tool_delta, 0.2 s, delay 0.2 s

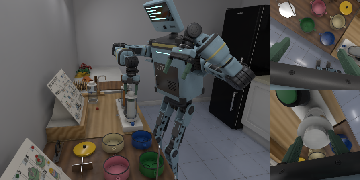R -22 408 1091, -1 100 0, 98 1 -18, 60. L 189 199 799, -38 90 -23, -53 -1 85, 110. Base. Camera 654, 0 33 94, 100 -1 0

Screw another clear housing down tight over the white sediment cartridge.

R500500500500499402500 B500500500
